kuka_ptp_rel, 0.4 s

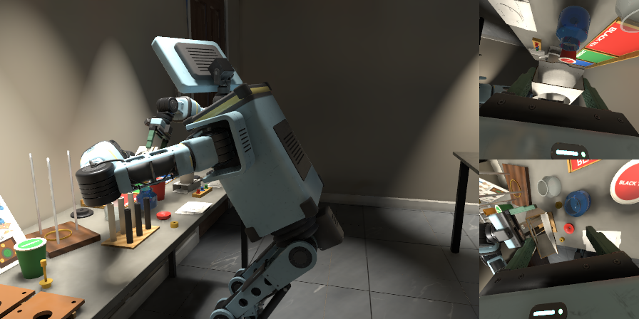R joints 119 44 -73 116 104 -73 73, 455 -76 245, 4 54 -84, 1 -84 -54, 100. L joints 104 49 -78 116 112 -42 142, 464 39 186, 1 -86 -51, 100 1 1, 85. Torso joints 360. Base. Camera -306 1271 533, 28 -94 -21, -96 -28 -1

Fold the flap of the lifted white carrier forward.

R: PTP_REL {A1 -5.12, A2 4.58, A3 -0.97, A4 1.75, A5 -2.58, A6 2.37, A7 -4.47}
R: GRIP(99.5)
L: PTP_REL {A1 -0.05, A2 0.04, A3 0.03, A4 -0.04, A5 0.09, A6 -0.02, A7 -0.12}
L: GRIP(80.5)
